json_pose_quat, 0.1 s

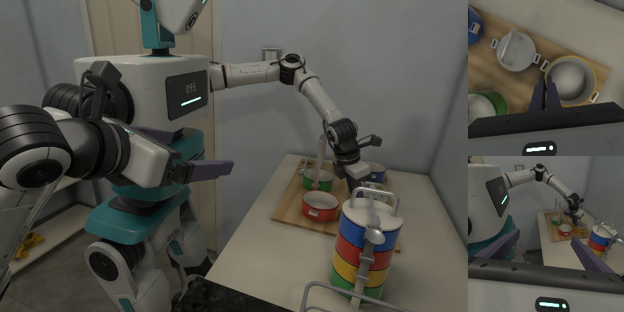R 267 -212 329, 16 93 -33, 95 -23 -18, 128. L 602 219 46, 33 19 -93, 51 -86 0, 5. Base. Camera 484 -606 507, -32 87 -38, 94 35 1
{"right": {"position": [0.267, -0.212, 0.329], "rotation": [0.412, -0.674, -0.461, -0.404], "gripper": 0.128}, "left": {"position": [0.602, 0.219, 0.046], "rotation": [0.051, -0.947, -0.258, -0.186], "gripper": 0.005}, "base": [0.000, 0.000, 0.000]}

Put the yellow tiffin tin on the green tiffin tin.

{"right": {"rotation": [0.411, -0.674, -0.461, -0.405]}, "left": {"position": [0.603, 0.219, 0.058], "gripper": 0.000}}
